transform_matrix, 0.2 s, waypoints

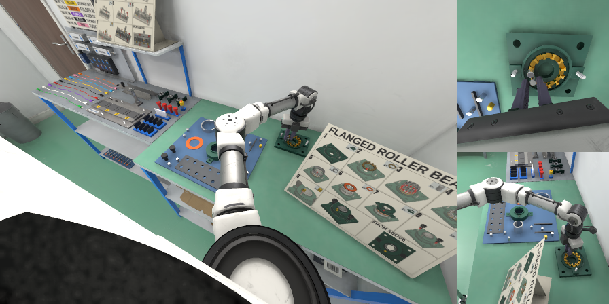R 868 1 897, 0 0 -100, 24 -97 0, 17. Base. Head 26 50. Camera 240 34 1437, 58 28 -77, 44 -90 0
matrix: 0.970 0.242 -0.002 0.868 0.242 -0.970 -0.001 0.001 -0.002 0.001 -1.000 0.897; gripper: 0.017
base: 0.000 0.000 0.000
head: 0.451 0.871

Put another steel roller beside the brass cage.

matrix: 0.970 0.243 -0.002 0.862 0.243 -0.970 -0.001 0.010 -0.002 0.001 -1.000 0.914
head: 0.449 0.871
